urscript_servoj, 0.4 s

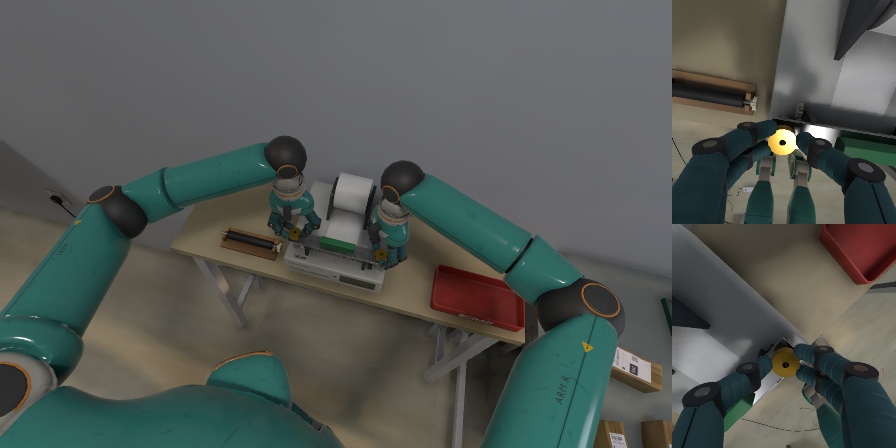R joints 90 47 -70 93 87 -89 -162, 495 -110 915, -1 0 -100, -69 -72 1, 21, tips 0 -20 145, 12 18 147, -12 19 147. L joints 77 38 -50 93 73 -103 162, 493 89 915, 1 -1 -100, 14 -99 1, 20, tips 0 20 146, 12 -15 146, -12 -19 147. Torso joints 466. Base. Camera 107 -89 1586, 54 12 -84, 27 -96 4
servoj([1.5641, 0.8194, -1.2261, 1.6212, 1.5205, -1.5528, -2.8258]) # right
rq_move(213) # right
set_thumb([0.000, -0.020, 0.145]) # right
set_index([0.012, 0.018, 0.147]) # right
set_middle([-0.012, 0.019, 0.147]) # right
servoj([1.3506, 0.6608, -0.8795, 1.6183, 1.2760, -1.7994, 2.8293]) # left
rq_move(216) # left
set_thumb([0.000, 0.020, 0.146]) # left
set_index([0.012, -0.015, 0.146]) # left
set_middle([-0.012, -0.019, 0.147]) # left
set_torso([0.466])
set_base([0.000, 0.000, 0.0000])

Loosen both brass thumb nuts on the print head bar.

servoj([1.5634, 0.8192, -1.2256, 1.6216, 1.5189, -1.5525, -2.8740]) # right
rq_move(185) # right
set_thumb([0.000, -0.026, 0.145]) # right
set_index([0.012, 0.025, 0.147]) # right
set_middle([-0.012, 0.025, 0.147]) # right
servoj([1.3459, 0.6591, -0.8744, 1.6194, 1.2750, -1.8066, 2.8775]) # left
rq_move(184) # left
set_thumb([0.000, 0.027, 0.145]) # left
set_index([0.012, -0.027, 0.146]) # left
set_middle([-0.012, -0.025, 0.147]) # left
set_base([0.000, 0.000, -0.0003])
